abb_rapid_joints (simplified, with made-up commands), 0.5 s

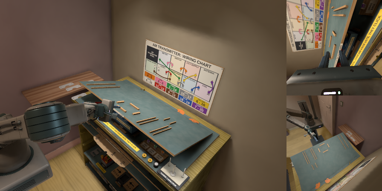R joints 76 56 72 136 20 -31 5, 571 -61 1033, 83 19 -53, -47 -30 -83, 30. Torso joints 593. Base. Camera 82 -739 1700, 59 58 -56, 73 -68 7
MoveAbsJ [76.0,56.2,72.5,136.2,20.0,-31.1,5.1], v10, fine, tool0;
g_MoveTo 30.2;
Set_torso [593.0];
Set_base [0.0,0.0,0.0];

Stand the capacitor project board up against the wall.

MoveAbsJ [65.9,74.8,71.7,140.5,7.2,-65.3,17.5], v150, fine, tool0;
